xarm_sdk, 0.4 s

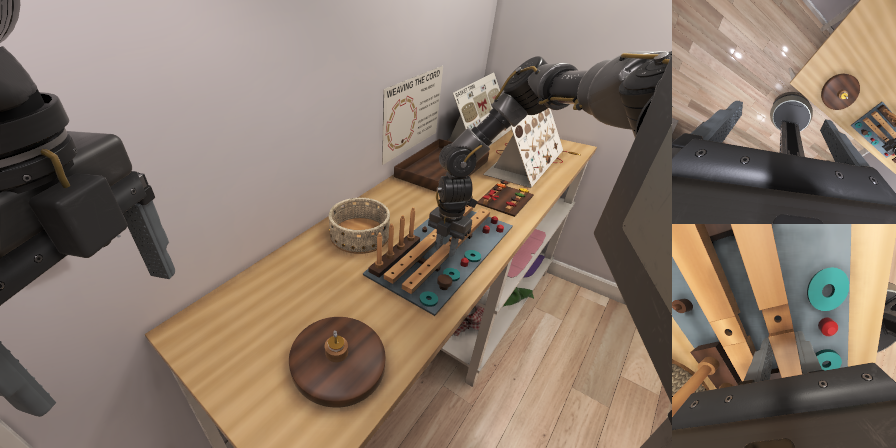R 321 -546 837, 0 0 -100, -89 45 0, 32. L 588 236 1352, 0 0 -100, 0 -100 0, 110. Camera 367 357 1552, 25 -78 -58, -96 -28 -5
right.set_servo_cartesian([321.5, -546.1, 837.4, 180.0, -0.2, -116.8])
right.set_gripper_position(244)
left.set_servo_cartesian([587.5, 235.7, 1351.7, -180.0, 0.0, 0.0])
left.set_gripper_position(850)

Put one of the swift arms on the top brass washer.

right.set_servo_cartesian([323.0, -544.6, 858.2, 180.0, -0.2, -116.8])
right.set_gripper_position(10)
left.set_servo_cartesian([587.4, 235.8, 1351.7, -180.0, 0.0, 0.0])
